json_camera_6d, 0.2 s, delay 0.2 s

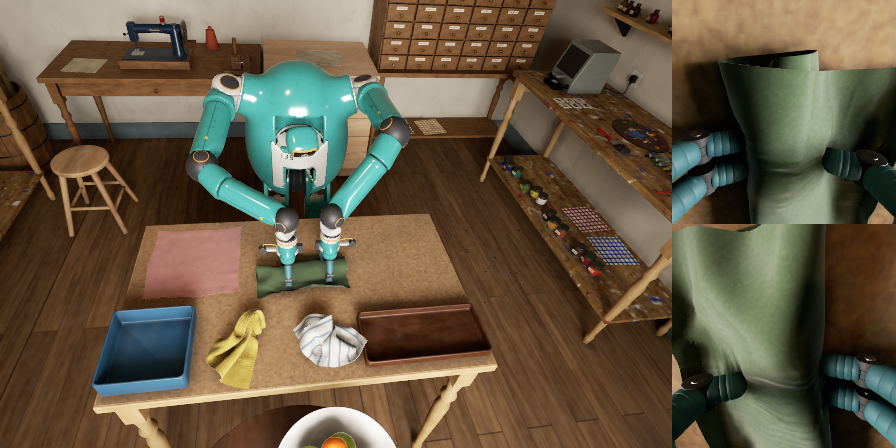R -153 159 1261, -6 72 69, -13 -69 71, 51, tips 0 -34 129, 12 33 131, -12 34 130. L -31 147 1290, -9 72 68, 14 69 -71, 51, tips 0 35 129, 12 -33 130, -12 -32 131. Base. Camera 1000, 7 -72 -69
{"right": {"position": [-0.153, 0.159, 1.261], "rotation": [-0.990, 0.045, -0.134, -0.128, -0.689, 0.714], "gripper": 0.051, "thumb": [0.000, -0.034, 0.129], "index": [0.012, 0.033, 0.131], "middle": [-0.012, 0.034, 0.130]}, "left": {"position": [-0.031, 0.147, 1.290], "rotation": [0.987, -0.031, 0.159, 0.136, 0.689, -0.712], "gripper": 0.051, "thumb": [0.000, 0.035, 0.129], "index": [0.012, -0.033, 0.130], "middle": [-0.012, -0.032, 0.131]}, "base": [0.000, 0.000, 0.000]}

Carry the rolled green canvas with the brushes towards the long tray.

{"right": {"position": [-0.154, 0.163, 1.265], "rotation": [-0.990, 0.039, -0.135, -0.125, -0.691, 0.712], "gripper": 0.036, "thumb": [0.000, -0.033, 0.130], "index": [0.012, 0.031, 0.131], "middle": [-0.012, 0.030, 0.131]}, "left": {"position": [-0.031, 0.149, 1.293], "rotation": [0.987, -0.031, 0.158, 0.135, 0.694, -0.708], "gripper": 0.035, "thumb": [0.000, 0.032, 0.130], "index": [0.012, -0.030, 0.130], "middle": [-0.012, -0.032, 0.131]}, "base": [0.000, 0.000, 0.000]}
